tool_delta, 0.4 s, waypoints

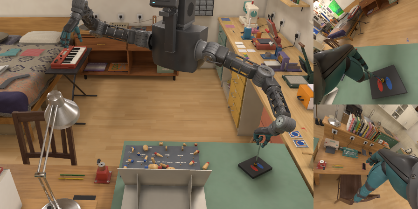R -482 576 1628, 0 100 0, -52 0 -86, 96, tips 15 -12 123, 21 106 124, 4 106 125, -13 107 122. L 559 1010 1238, -1 100 -2, 66 -1 -75, 5, tips 16 -32 125, 16 -60 125, 6 -45 66, -10 -42 59. Base. Camera 1186, 0 52 85, 100 0 0

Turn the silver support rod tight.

R500500500 L502500500500500398504t499502499i499497500m500500505r500502506 B500500500
